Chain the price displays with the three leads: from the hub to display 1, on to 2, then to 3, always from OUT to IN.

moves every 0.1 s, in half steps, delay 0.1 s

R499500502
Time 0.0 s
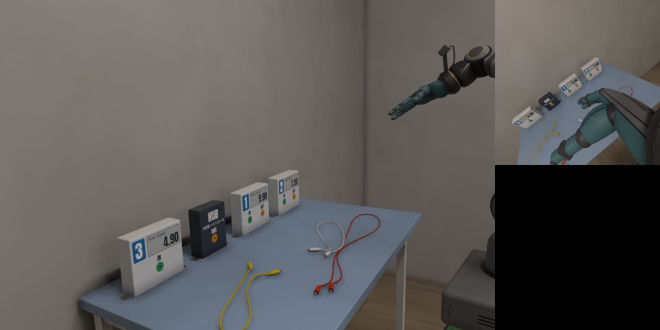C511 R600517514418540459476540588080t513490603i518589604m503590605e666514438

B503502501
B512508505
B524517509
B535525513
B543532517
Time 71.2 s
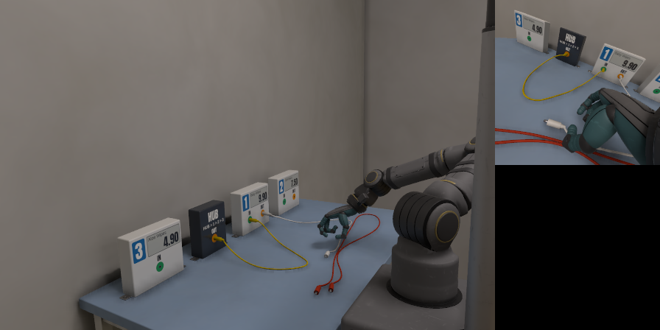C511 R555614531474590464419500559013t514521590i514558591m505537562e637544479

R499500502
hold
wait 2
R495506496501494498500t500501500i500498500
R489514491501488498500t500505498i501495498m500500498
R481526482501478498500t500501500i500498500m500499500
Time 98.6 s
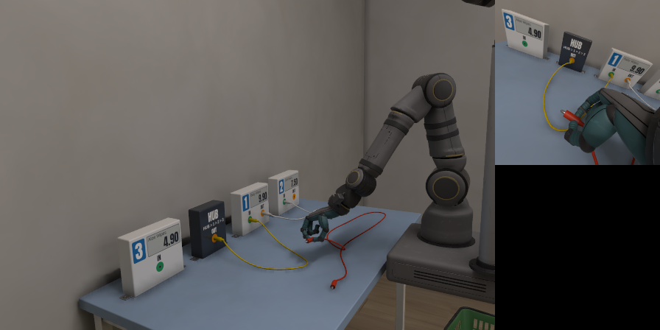C511 R538608519470590469435504576002t516528590i515548592m506537553e623507520

R510488611497534498500i501496498
R512492611498534499500
R514496609498534499500
R517498609500534497500
R517498609498534496500
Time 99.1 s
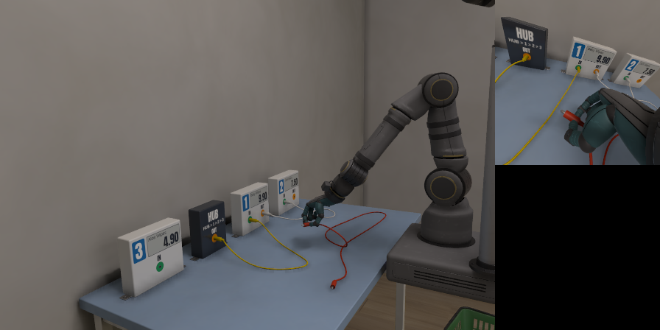C511 R541606547464590477460507591002t516528590i516548592m506537553e624507522

R517500609497534498500
R515500611497534498500
R514500612498534499500
R512498611498534499500
R511500610498534499500
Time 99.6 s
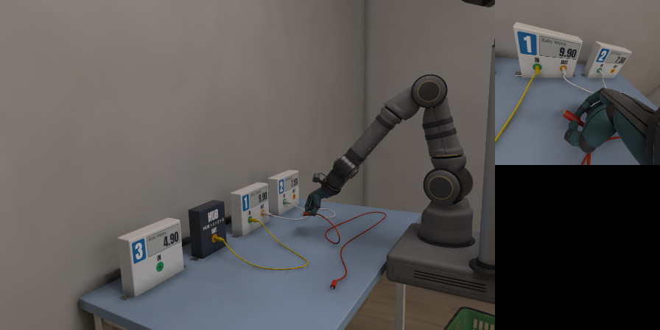C511 R544606570460590484483510598002t516528590i516548592m506538553e621508529

R510500611497536498500
R510502611496536499500t500505498i500495497
R512504611497534500500
R511508610497534500500
R511510610498534499500
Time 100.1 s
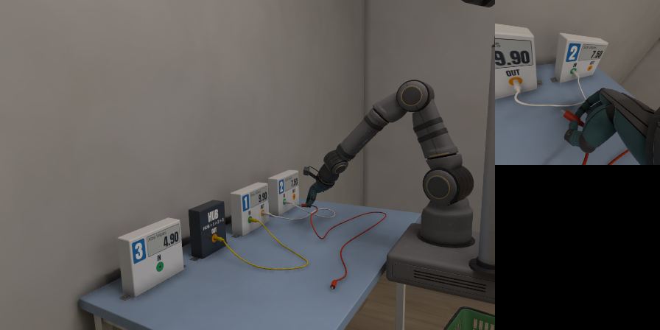C511 R546607598457590494514513598002t516528590i515548592m506537553e616512540

R511512610498534499500
R511512610497534500500t500506498i501494497
R509514609497534500500t501507497i502493496
R509516609497534500500t501508497i502492496
R511518607499532502500t501509496i502491495
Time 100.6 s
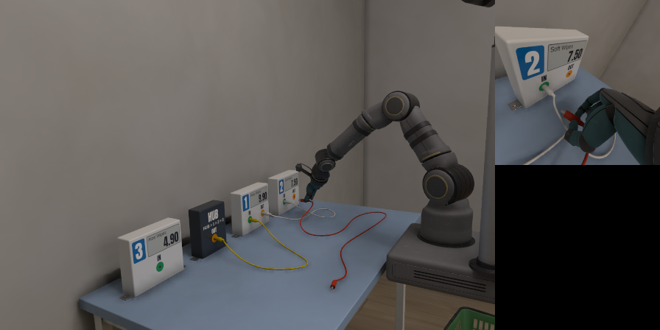C511 R549611624457590503540516590001t516528590i517547592m506537553e611521554

R510518604499532502500t501510495i501490494
R509518596499530502500t501510496
R509516580499526502500t501509496
R506510558499518502500
R505506536500512500500i499491495
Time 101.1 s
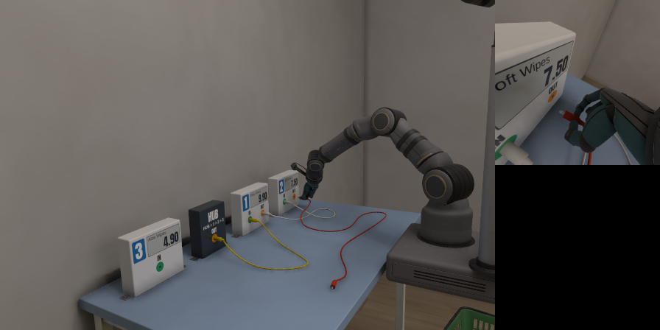C511 R550614642458590510556518581001t516528590i518547592m506537553e607533565

R502502517t501506498i499493496
Rt501503499i500496498
Ri501497498m500500501
R500498500
hold
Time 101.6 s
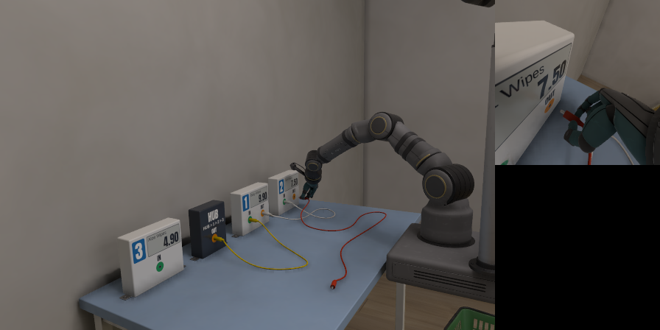C511 R551615644458590511558518579002t516527591i516548592m506537553e606535566

Rm500500501
Rt500505498i500496498
hold
Rm500500499
hold
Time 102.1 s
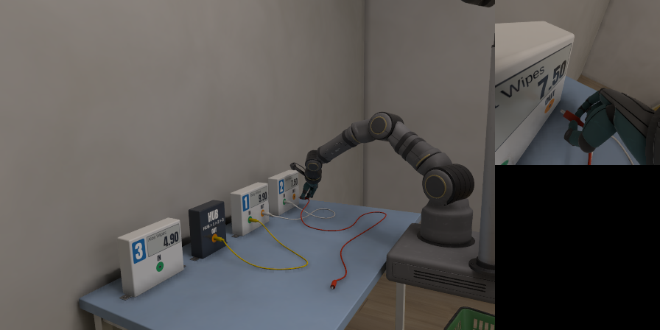C511 R551615644458590511558518579002t516528591i515548592m506537553e606535566

hold
R498498503498498496500
R492498507495496494500
R487500510493494489500
R485500513491494488500
R486500512493496489500
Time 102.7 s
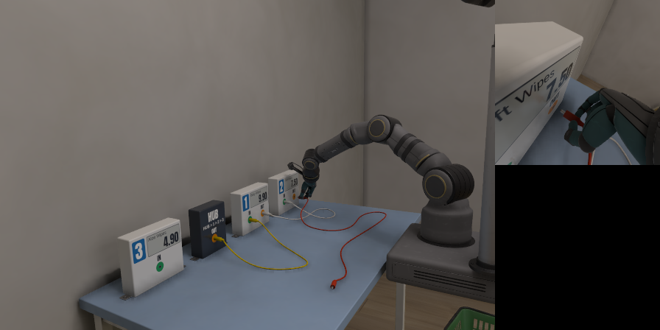C511 R549615646463593506557517580002t516528591i515548592m506537553e605539568

R487500510
R488500506498498499500
R488498506
R489498507500500500500
R489498507t501506497i501495497
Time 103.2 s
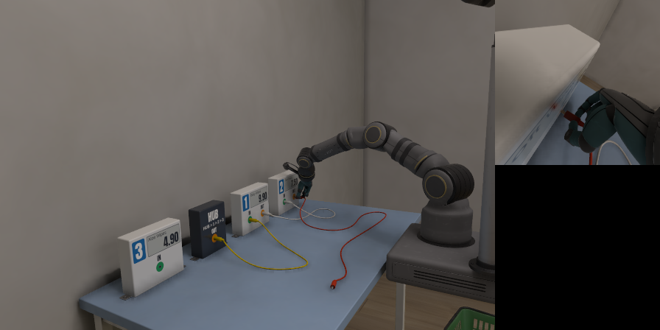C511 R546615647466594504556517581002t515528590i515548592m506537553e603544570

R488500506t502509496i502491495m500500501
R488502506500502500500t502513494i502488493
R488502503500504500500t502514493i503486492m500501500
R488500503500506500500t503516491i503485489m500500499
R486500505500506500500t504518489i502483487
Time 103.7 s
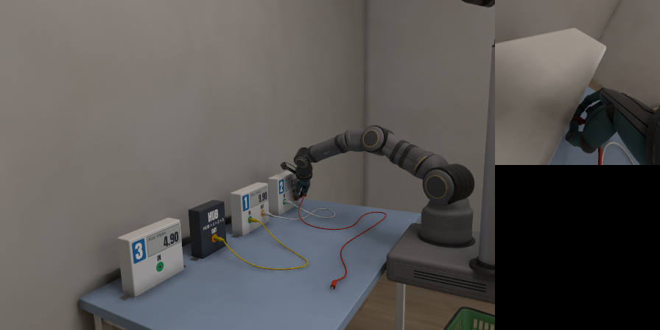C511 R544615648466594504558517579002t514528590i515548592m506538553e601547570

R486500505500506500500t503519489i504482488
R486500505500506500500
R488500503i504482487m500500501
R489500504500504500500
R492500504
